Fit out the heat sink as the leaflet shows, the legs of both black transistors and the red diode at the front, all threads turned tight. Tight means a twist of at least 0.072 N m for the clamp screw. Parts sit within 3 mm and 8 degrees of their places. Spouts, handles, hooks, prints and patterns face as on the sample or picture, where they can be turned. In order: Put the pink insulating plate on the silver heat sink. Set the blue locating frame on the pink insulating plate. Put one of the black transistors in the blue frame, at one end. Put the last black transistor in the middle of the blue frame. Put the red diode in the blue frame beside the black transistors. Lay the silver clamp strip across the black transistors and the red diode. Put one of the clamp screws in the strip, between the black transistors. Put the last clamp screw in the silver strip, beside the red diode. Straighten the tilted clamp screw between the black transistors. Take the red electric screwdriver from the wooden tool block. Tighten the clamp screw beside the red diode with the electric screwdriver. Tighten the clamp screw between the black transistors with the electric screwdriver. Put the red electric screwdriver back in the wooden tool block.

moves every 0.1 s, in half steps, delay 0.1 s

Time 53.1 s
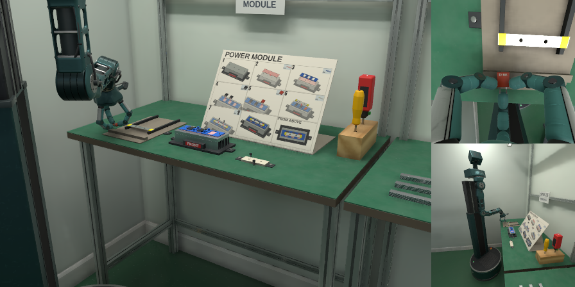C520 R409615619509599515550508414021t500480636i517510637m485509636e410557530

hold
hold
hold
R501488498
R507474497
R527460490
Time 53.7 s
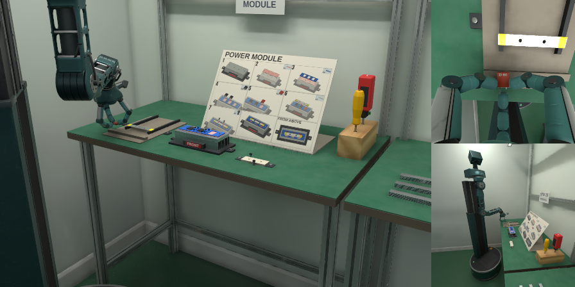C520 R409614619509599515550508414021t500480636i517510637m485509636e410557530

R551458480
R578468469500502500500
R596482460497502500500
R607494455496502502500
R611500456496502499500
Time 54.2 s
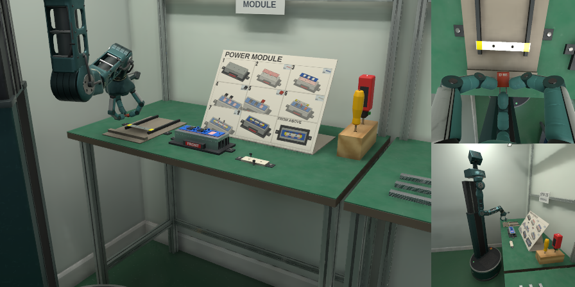C520 R423606613508599514550508414021t500480636i517510637m485509636e408557527

R613502457496502499500
R613502457496502499500
R611502456
R611502456496502499500
R611502456
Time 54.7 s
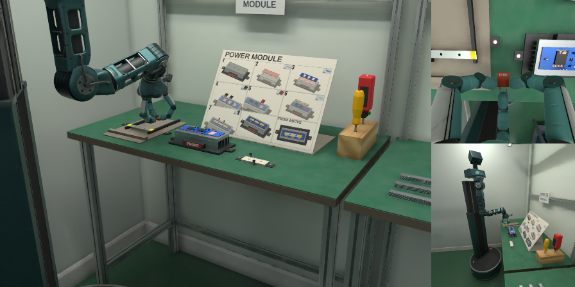C520 R452606602507599512548507413021t500480636i517510637m485509636e410557533

R611500456496502499500
R611500456494502501500
R610502458
R601506461496502499500
R586508465
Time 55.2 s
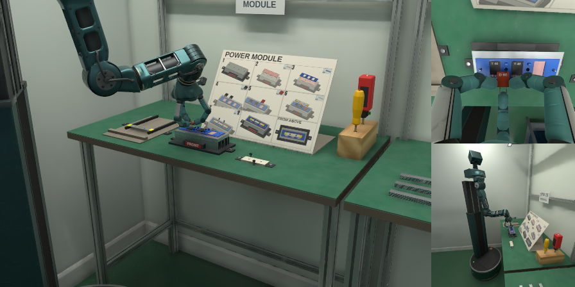C520 R480606590506599509547505412021t500480636i517510637m485509636e425556540

R559512475497502500500
R531516487
R511512495
hold
hold
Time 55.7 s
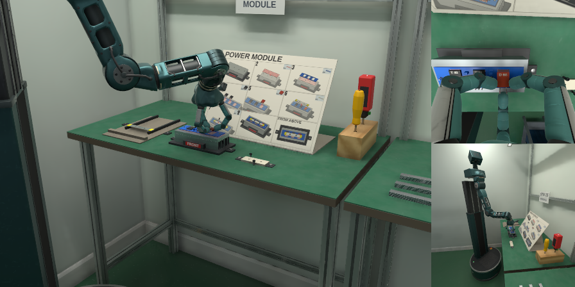C520 R493609584506600507546504411021t500480636i517510637m485509636e436553542

hold
hold
R500504500
R499506502500500497500
R499508502
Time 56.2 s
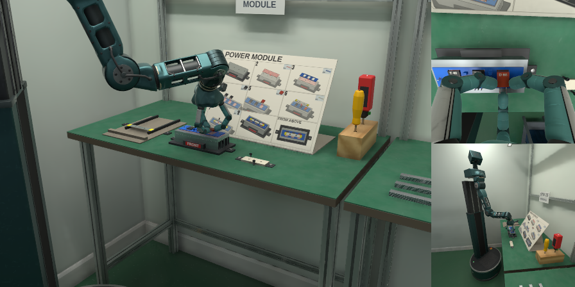C520 R493610584506600507546503411021t500480636i517510637m485509636e436553542

R500508500
R501506498
R501504498
R502502501
R500502503
